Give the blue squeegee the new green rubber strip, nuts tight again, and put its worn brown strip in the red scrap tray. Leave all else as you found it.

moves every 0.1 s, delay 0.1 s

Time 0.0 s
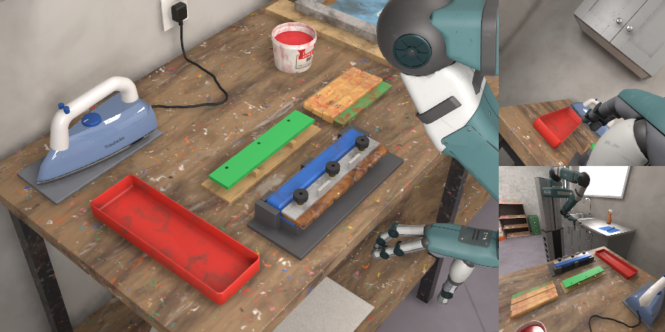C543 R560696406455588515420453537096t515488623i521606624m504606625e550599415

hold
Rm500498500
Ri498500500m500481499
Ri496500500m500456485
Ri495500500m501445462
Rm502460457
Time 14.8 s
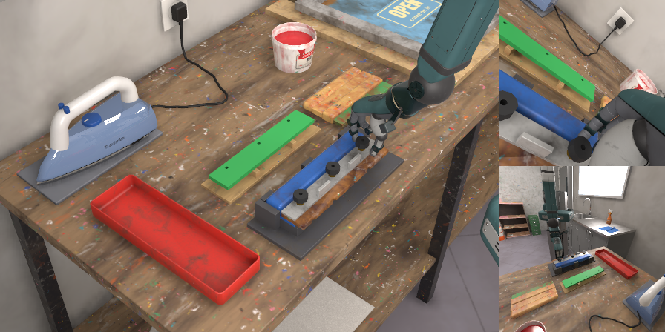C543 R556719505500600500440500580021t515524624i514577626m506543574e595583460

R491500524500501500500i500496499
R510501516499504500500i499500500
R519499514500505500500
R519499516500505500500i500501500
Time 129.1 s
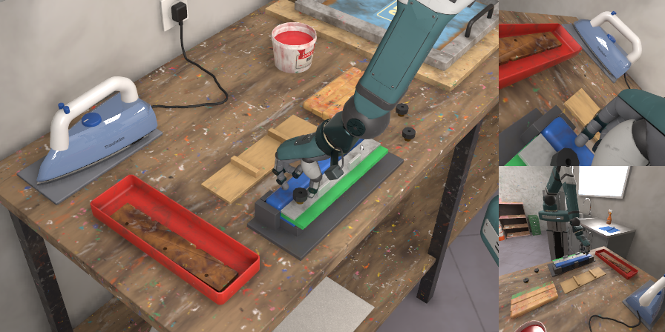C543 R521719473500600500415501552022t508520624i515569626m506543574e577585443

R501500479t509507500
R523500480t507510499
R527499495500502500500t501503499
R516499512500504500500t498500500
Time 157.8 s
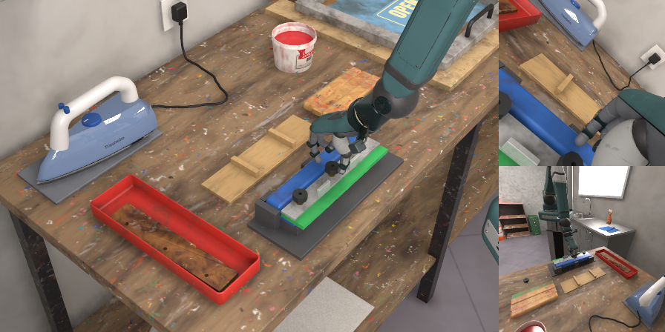C543 R536718490500600500425500566025t509516625i515570625m506544574e585584452

R524500481500501500500t505508499
R521499500500504500500t500502500
R516500515500505500500t498499500
R520501518500506500500t497498500i498496499
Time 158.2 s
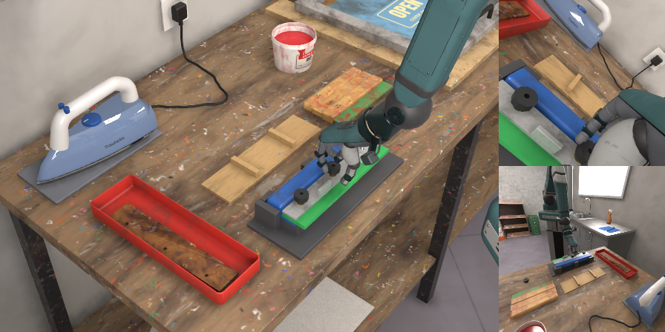C543 R540718485500600500425500566018t518525624i516574626m506544574e586582450

R514501519499505500500t498499500i498492499
R492500525i500490499
R476500520500499500500
R480500500500496500500i500499500
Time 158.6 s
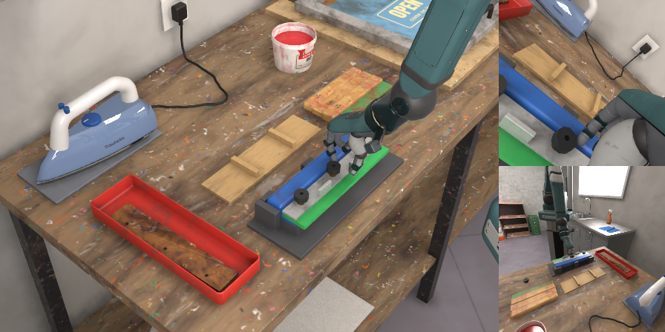C543 R543718493500600500429500571018t515524624i515570625m506543574e588583454

R486499485500495500500i500501500
R483499483500495500500t505503500
R485500486500496500500t507505500i500501500
R498500486t508509499
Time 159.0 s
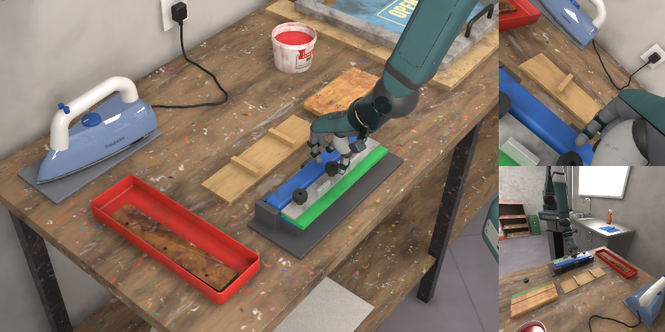C543 R536718490500600500425501567024t510517625i515569625m506543574e585584452

R511500491501495497500i500501500
R516501502503489490500t501501500
R511501508508479485500t498498500
R504501504515469486500
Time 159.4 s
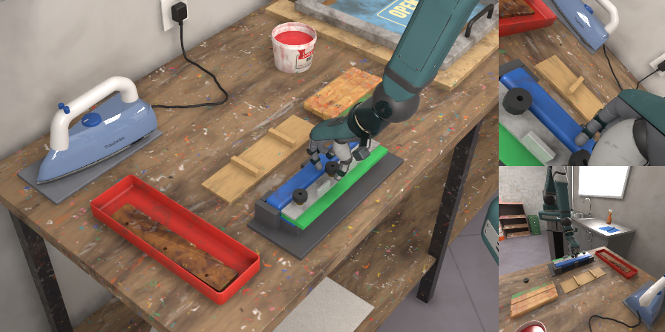C543 R538719488506600502420504560017t517525624i515570625m506544574e585583451

R501501497522464489500t499504500i500495500
R501502494525464492500t499504500
R501502495521473495500t500504500i500495500
R501502497511486497500t500504500i500500499
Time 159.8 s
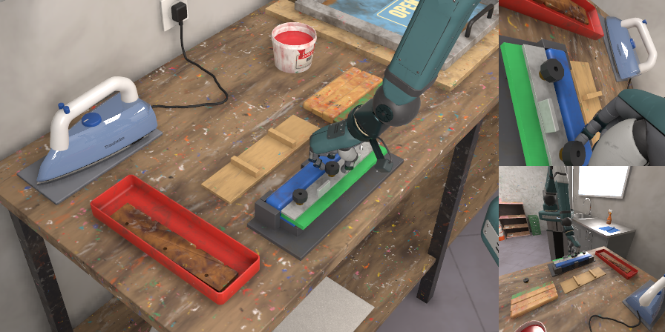C543 R539719489514593535402508519014t516527624i515568626m506543574e584583450

R501501500499500499500t500503500
R500500501490511501500t500501500i500501500
R499499503483521504500t500501499i501493499
R500499505478531507500t500506498i501489498m500500497
